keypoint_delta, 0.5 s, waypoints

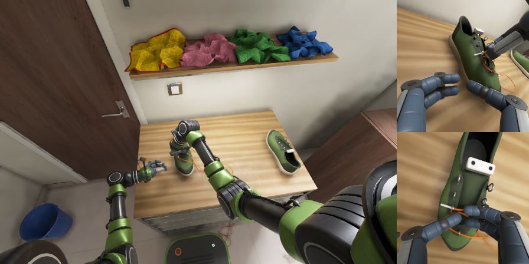R -92 810 470, 4 98 22, 86 -15 49, 4, tips 0 -11 130, 12 10 131, -12 10 131. L -192 824 400, 52 50 70, 85 -41 -33, 10, tips 0 14 130, 12 -13 130, -12 -13 130. Base. Camera 1787, 0 80 60, 100 0 0

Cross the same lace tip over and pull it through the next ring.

R521476504495501498503500503t500500500i500500500m500500500 L519464553506545452498543461t500500500i500500500m500500500 B500500500
